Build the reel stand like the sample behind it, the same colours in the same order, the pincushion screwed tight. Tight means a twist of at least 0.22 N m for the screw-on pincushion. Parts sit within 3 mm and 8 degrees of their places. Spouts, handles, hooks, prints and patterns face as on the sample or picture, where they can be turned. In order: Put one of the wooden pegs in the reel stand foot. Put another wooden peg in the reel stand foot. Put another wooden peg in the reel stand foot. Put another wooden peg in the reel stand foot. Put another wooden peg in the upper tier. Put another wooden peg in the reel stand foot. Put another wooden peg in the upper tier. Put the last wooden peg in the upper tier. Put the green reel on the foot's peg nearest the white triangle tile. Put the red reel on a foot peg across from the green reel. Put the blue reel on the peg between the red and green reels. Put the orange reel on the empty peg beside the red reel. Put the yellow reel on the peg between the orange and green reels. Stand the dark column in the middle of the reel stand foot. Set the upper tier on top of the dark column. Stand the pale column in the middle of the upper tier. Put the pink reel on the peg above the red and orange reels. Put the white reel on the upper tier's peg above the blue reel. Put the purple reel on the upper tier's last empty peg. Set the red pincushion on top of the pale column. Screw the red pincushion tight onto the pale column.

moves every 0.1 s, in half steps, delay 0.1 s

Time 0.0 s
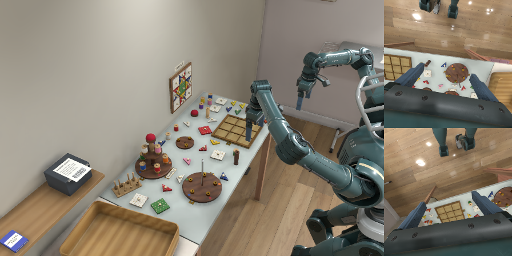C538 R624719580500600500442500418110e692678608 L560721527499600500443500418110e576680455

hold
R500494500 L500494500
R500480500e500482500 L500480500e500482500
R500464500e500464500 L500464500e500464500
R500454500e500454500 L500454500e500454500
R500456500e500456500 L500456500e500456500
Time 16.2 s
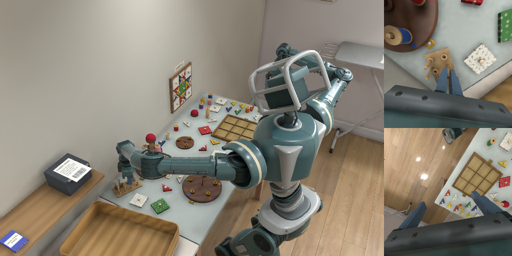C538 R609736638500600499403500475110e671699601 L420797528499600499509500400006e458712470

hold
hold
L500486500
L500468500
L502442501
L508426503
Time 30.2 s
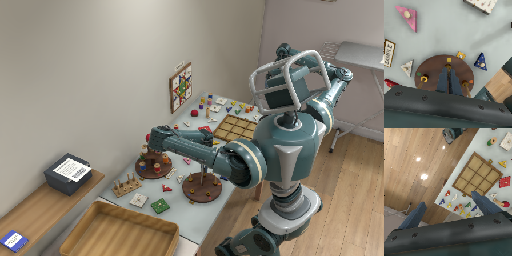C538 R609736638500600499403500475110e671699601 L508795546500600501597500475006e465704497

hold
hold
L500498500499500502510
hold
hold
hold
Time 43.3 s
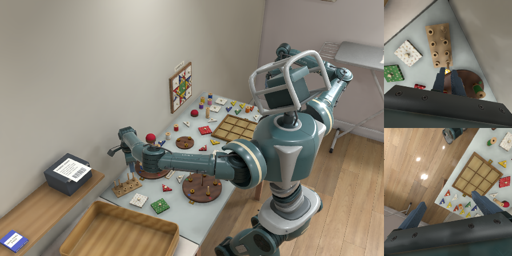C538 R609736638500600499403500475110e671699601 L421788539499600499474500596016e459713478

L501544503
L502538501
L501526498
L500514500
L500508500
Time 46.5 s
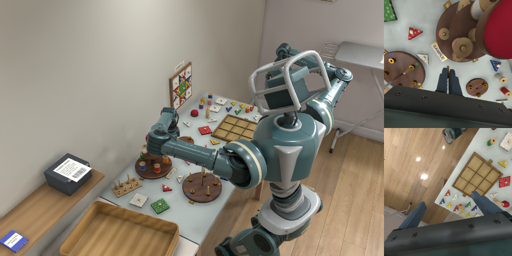C538 R609736638500600499403500475110e671699601 L468778567499600499474501596005e464705495

L545516598
L545518598
L544520596
L541530589
L534538575
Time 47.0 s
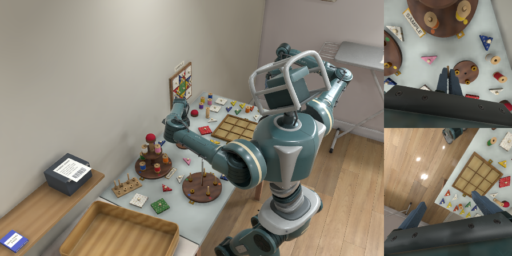C538 R609736638500600499403500475110e671699601 L482784595500600499474501596005e484714525

L519542545
L504538517
L496522500502500501500
L498508499
hold
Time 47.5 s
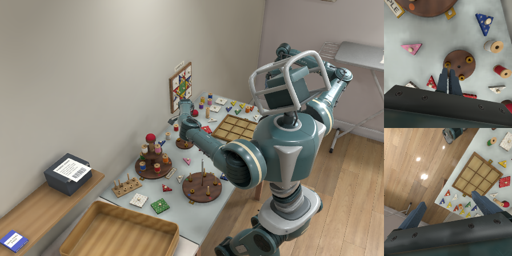C538 R609736638500600499403500475110e671699601 L485792603500600499474501596005e492720531

hold
L500508500
L500516500
L500520500
L500520500
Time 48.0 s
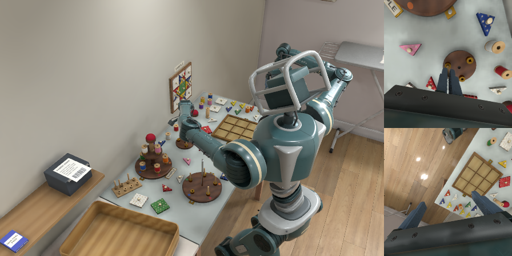C538 R609736638500600499403500475110e671699601 L485794603499600499474500596005e493721531

L500524500
L500526500
L500522500
hold
L500508500
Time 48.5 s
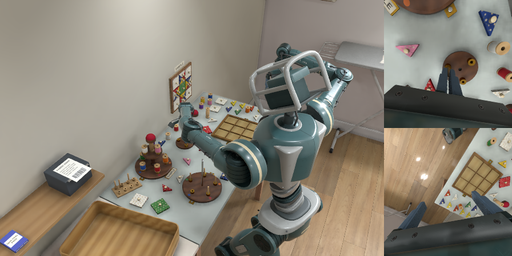C538 R609735638500600499403500475110e671699601 L485797603499600499473500596005e494723532

L500502500
hold
hold
L500502500502500501510
hold
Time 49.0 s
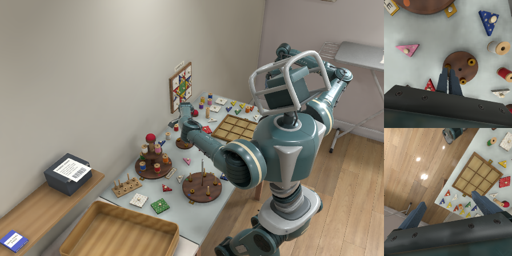C538 R609736638500600499403500475110e671699601 L485797603499600499473500596005e494723531

hold
hold
L500496500
L500482500
L498464499
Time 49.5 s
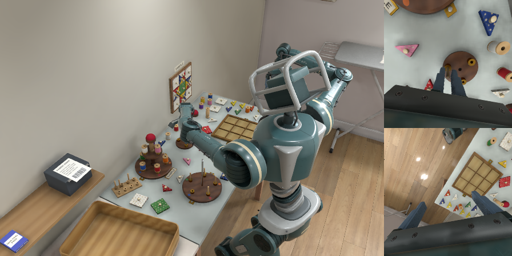C538 R609736638500600499403500475110e671699601 L485797603499600500473500596015e493722531

L498436496
L497412489
L488412462498498499500
L477428431498496499500
L467450409498496499500
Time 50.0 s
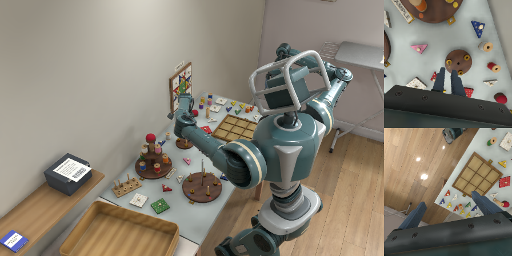C538 R609736638500600499403500475110e671699601 L484780600499600500473500596015e485711526

L465468401498496499500
L465478396498494499500
L462480394498494499500e446470398
L459482395498494499500
L457480398
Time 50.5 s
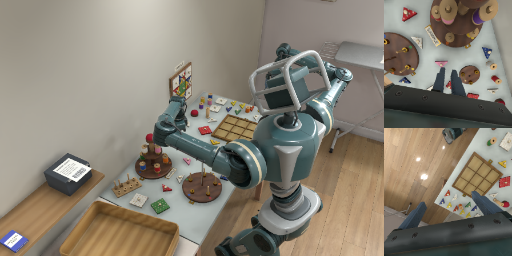C538 R609736638500600499403500475110e671699601 L475770574499600500469499595015e467701501

L446480405498494499500
L433478418498494499500
L416478434498494499500
L406478451500496500500
L397478465500496500500
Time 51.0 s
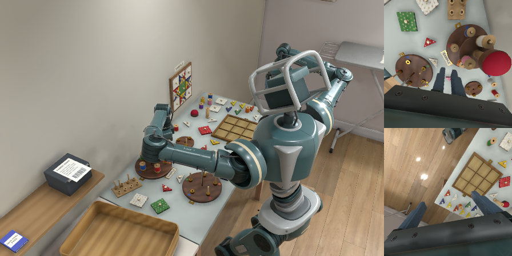C538 R609736638500600499403500475110e671699601 L457763550499600500463500593015e460699474

L396478471499494502500
L396480473499494502500
L396482473500496500500e501494506
L396496473500496500500
L402516477499494502500
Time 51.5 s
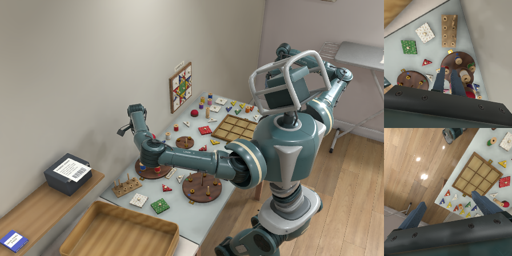C538 R609736638500600499403500475110e671699601 L432758542500600500460500592015e460699473

L429556482
L459588491
L482606496
L494602499
L502576501502500501500
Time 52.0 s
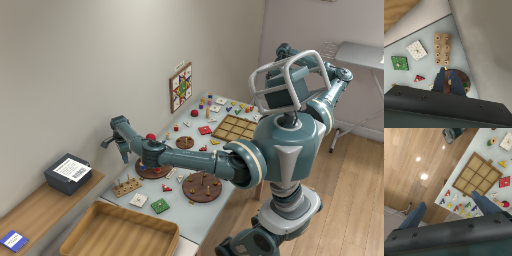C538 R609736638500600499403500475110e671699601 L416774538500600499457501590015e459707478

L502552501
L500524500
hold
L500500500
hold
L500502500
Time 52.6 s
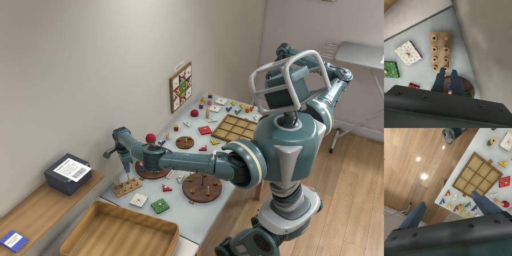C538 R609736638500600499403500475110e671699601 L416786538499600499457500590015e459713480

L500510500
L500520500
L500534500500498500500
L502544501
L502540501
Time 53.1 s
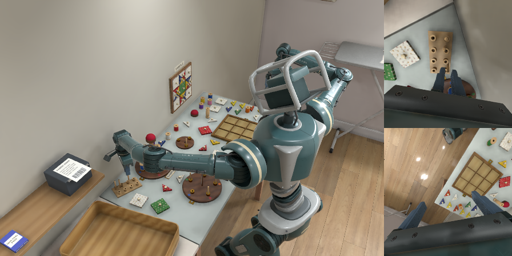C538 R609736638500600499403500475110e671699601 L416792537500600499457500590015e460715481

L499526502
L500514500
L500506500
hold
hold
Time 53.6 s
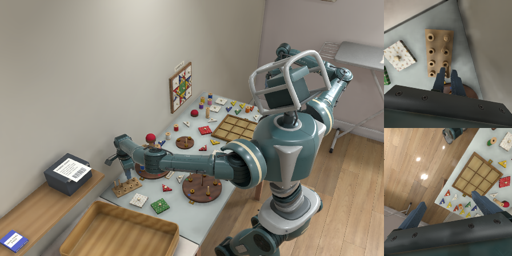C538 R609736638500600499403500475110e671699601 L416797538499600499457500590015e460718482

L500500500500500500485
hold
hold
hold
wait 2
L500486500
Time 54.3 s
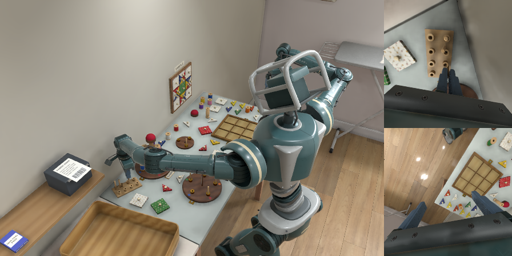C538 R609736638500600499403500475110e671699601 L416797538499600499457500590005e460718482

L500468500
L501444498
L508428498500502500500
L540436489500504500500
L576456479498504499500
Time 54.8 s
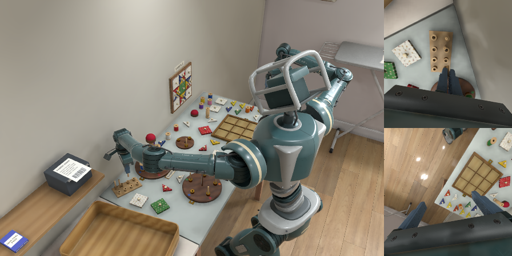C538 R609736638500600499403500475110e671699601 L416786538499600500457500590005e459713479

L597482473498506499500e498474428
L604500473501508498500e501482434
L609510471499508497500
L607510472499506497500
L607510472498506499500
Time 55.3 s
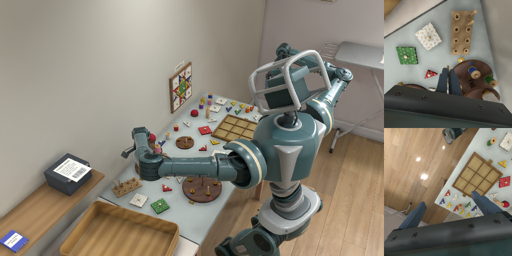C538 R609736638500600499403500475110e671699601 L440781532499600500462500593005e459707462

L606510474500506500500
L606510474500508500500
L607512472499508497500
L605512471499506497500e501500494
L605510471500506500500
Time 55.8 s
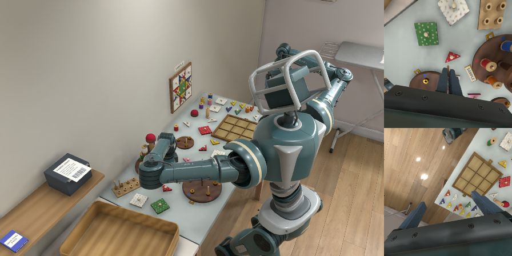C538 R609736638500600499403500475110e671699601 L469784525498600500468499595005e460708454

L604512473500508500500
L595518476
L562526484499504497500
L526528492
L506520499
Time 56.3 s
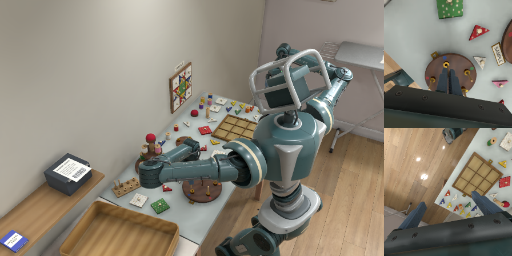C538 R609736638500600499403500475110e671698601 L493788519498600500473499596005e459710456

hold
hold
hold
L498506499501500503500
L498514499
L500520500
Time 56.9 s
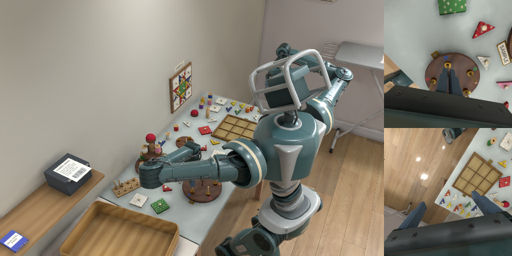C538 R609736638500600499403500475110e671698601 L493791519498600501473499596005e459711457

L500522500e498502511
L500524500
L500522500
L500520500
L500514500
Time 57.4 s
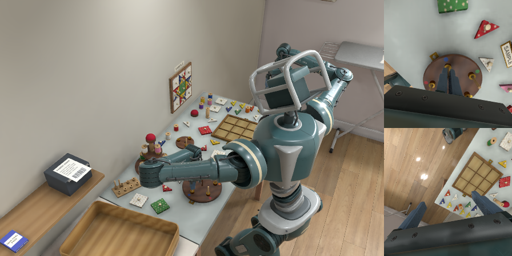C538 R609736638500600499403500475110e671699601 L493795519498600501474499596006e459712459

L498506499
L498498499
hold
hold
L500498500500500500510
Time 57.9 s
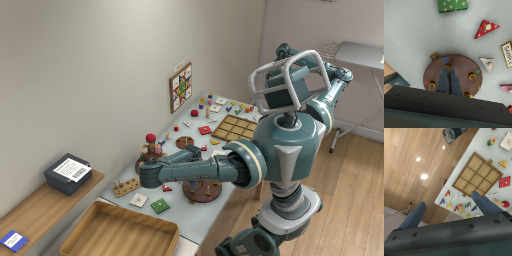C538 R609736638500600499403500475110e671699601 L493795519498600501474499596005e459712458

hold
hold
L500498500
L500496500
L500486500
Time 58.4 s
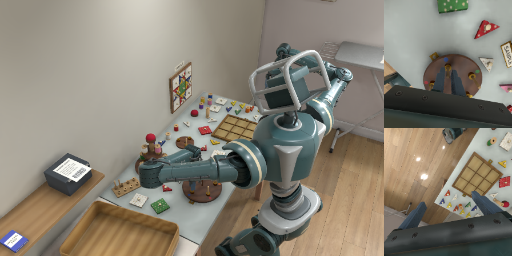C538 R609736638500600499403500475110e671699601 L493795519498600501474499596015e459712458

L496472500
L471462494498498503500
L439462488497498508500
L412474486497496512500
L401490486496494514500
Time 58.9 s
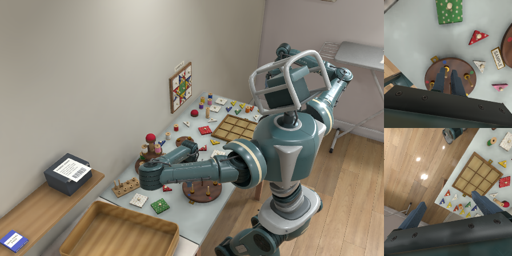C538 R609736638500600499403500475110e671699601 L487787517496600500473499596015e460709452

L394496493496494514500e506494478
L391496501495494516500e501490494
L394496512495494516500e497492512
L394498519493494515500e493494526
L394498524493494515500e492494535
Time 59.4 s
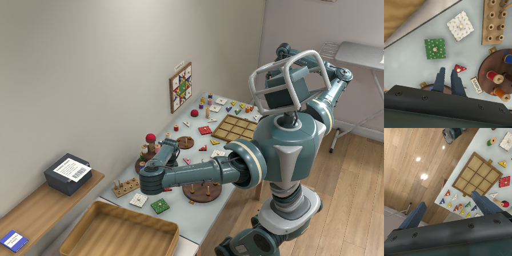C538 R609735638500600499403500475110e671699601 L459785516483598495468499595015e461707448

L395496525495494516500e493494538
L395496525495494516500e494496541
L395496525496494514500e494498548
L395496525496494514500
L398496524495494516500
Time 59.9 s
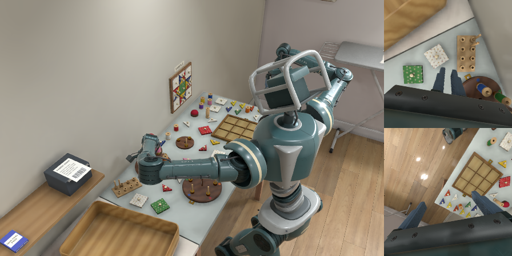C538 R609736638500600499403500475110e671699601 L428784522471595488462500592015e459706462

L401496523493494515500
L408498523494494513500
L434504516496496510500
L463508510499498506500
L486508503500500504500
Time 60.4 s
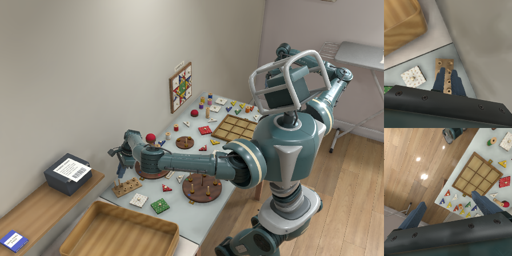C538 R609736638500600499403500475110e671699601 L407784527463591481457501590015e459709473

hold
L500502500
hold
L500502500
L500510500
L500522500
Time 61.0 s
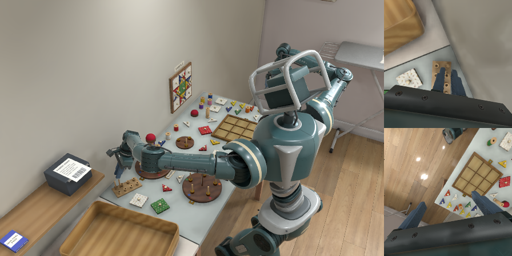C538 R609736638500600499403500475110e671699601 L405785527461590481457500590015e459709475

L502538501
L502546501
L500542500
L498530499
L500516500
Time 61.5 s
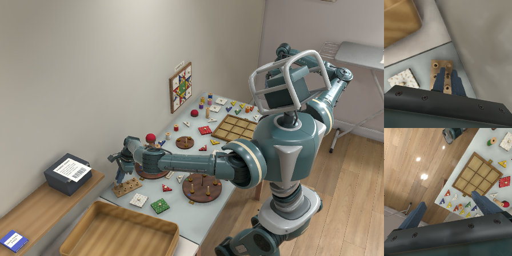C538 R609736638500600499403500475110e671699601 L405794527461590481457500590015e459714477

L500506500
hold
L500502500501500498485
hold
L500500500500500500500
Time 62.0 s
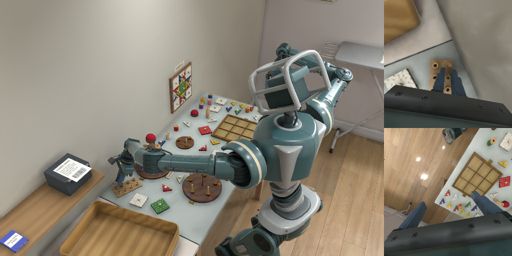C538 R609736638500600499403500475110e671699601 L405796527461590481457500590011e459715478

hold
hold
hold
L500484500
L500466500
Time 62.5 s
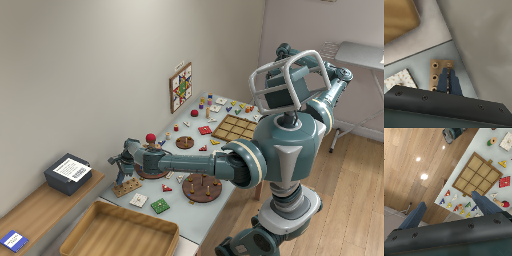C538 R609736638500600499403500475110e671699601 L405795527461590481457500590005e459715477

Re500500500 L500440500e498466487
L500418500e498458485
L500398500e499452483
L500392500
L500386500
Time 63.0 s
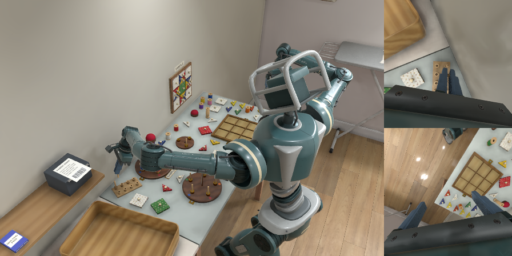C538 R609736638500600499403500475110e671699601 L405776527461590482457500590005e459706474

L501388506500502500500
L511396523500508500500
L524410545500516500500
L540446572497526501500
L552480591499532502500
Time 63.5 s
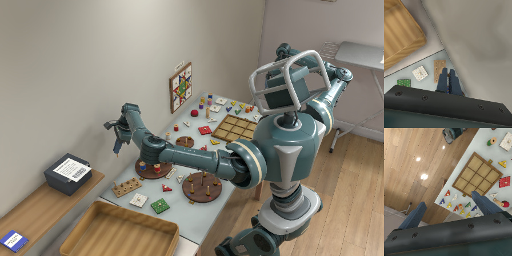C538 R609736638500600499403500475110e671699601 L409749534460590485465500594005e460696472

L556502600500536500500
L558506604501538498500e513492560
L557506601500536500500
L560504601500536500500
L563506600500538500500
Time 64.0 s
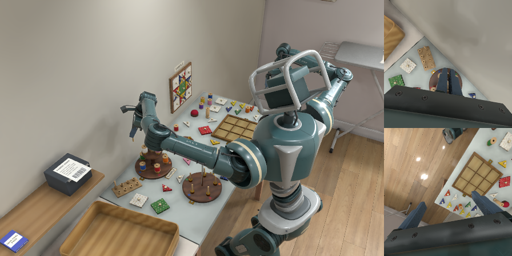C538 R609736638500600499403500475110e671699601 L425749563457590499500501600005e464694491

L564506598500538500500
L568506592502536501500
L576506590503536499500
L580506583501536498500
L583506582500536500500
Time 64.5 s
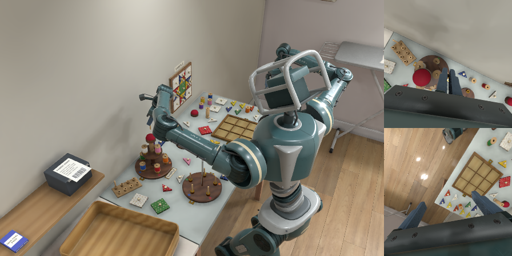C538 R609736638500600499403500475110e671699601 L442751586459590513531500595005e469695503

L583506582500536500500
L584506580500536500500
L586510581500538500500e545506553
L581518578502536501500
L564546561500528500500
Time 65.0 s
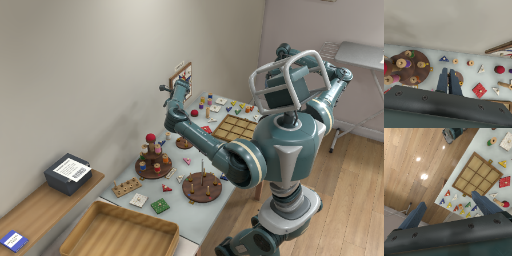C538 R609736638500600499403500475110e671699601 L465753608465590525561501580005e479697518

L548580544501520498500
L523602524503510499500
L506610509
L500612500
L500604500500500500500
